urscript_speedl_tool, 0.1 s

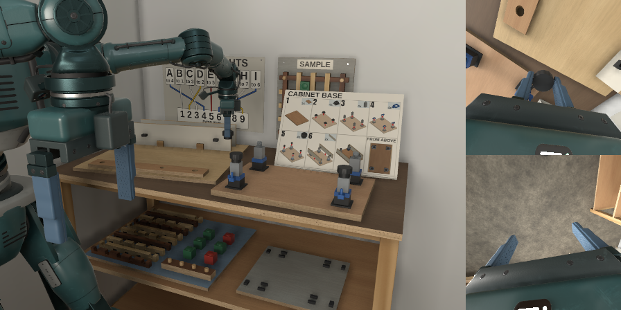R -160 189 424, 0 100 0, 36 0 93, 110. L -20 324 1371, -1 100 0, 0 0 100, 39. Base. Camera 462, 0 29 96, 100 0 0

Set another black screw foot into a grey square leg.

speedl(in_tool([0.000, 0.000, 0.000, 0.00, 0.00, 0.00]), a=5) # right
rq_move(0) # right
speedl(in_tool([-0.198, -0.176, -0.053, 0.00, 0.01, -1.02]), a=5) # left
rq_move(185) # left
set_base([0.000, 0.000, 0.00])
